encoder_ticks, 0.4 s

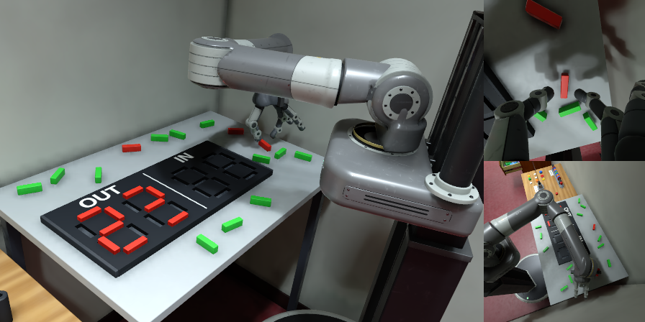R joints -8 91 -83 112 62 98 -3, 378 -383 854, -4 -3 -100, -66 -75 5, 37, tips 0 -31 176, 30 122 159, 0 29 178, -30 124 157. Torso joints 797. Camera 154 883 1439, 20 -86 -48, -95 -28 11
1959,3078,1101,3327,2749,3163,2018,37,0,-31,176,30,122,159,0,29,178,-30,124,157,797

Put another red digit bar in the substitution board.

1959,3080,1101,3328,2753,3160,2017,37,0,-32,176,30,126,156,0,29,178,-30,124,157,797
